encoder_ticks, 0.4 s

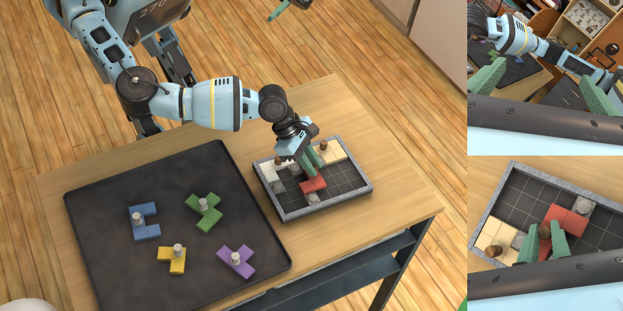R joints 107 15 -81 63 -123 59 37, 744 -74 877, 58 17 -80, 27 -96 -1, 18. L joints 67 31 -18 135 -91 58 13, 404 46 1125, 18 -98 -7, -91 -19 36, 110. Torso joints 380. Base. Camera 1185 -785 1984, -43 43 -79, 70 72 0
3269,2224,1127,2765,645,2717,2466,18,2806,2403,1840,3588,1014,2707,2190,110,380,0,0,2048

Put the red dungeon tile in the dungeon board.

3262,2223,1124,2761,640,2709,2467,0,2805,2403,1840,3588,1014,2707,2191,110,380,0,0,2048
